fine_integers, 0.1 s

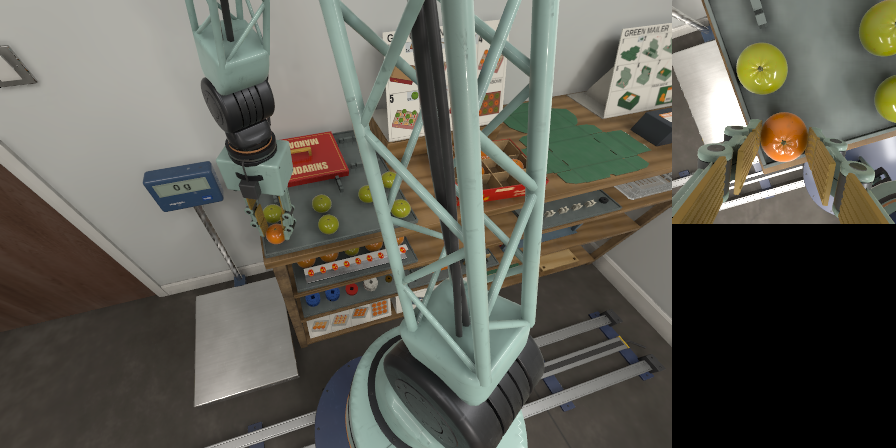R 496 80 66, 0 0 -100, -65 -76 0, 51. Camera 45 171 640, 52 -32 -79, -52 -86 0
49552,7952,6593,-29441,10934,52,5140

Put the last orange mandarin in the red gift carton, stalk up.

49375,7239,9672,-29430,10936,40,4897
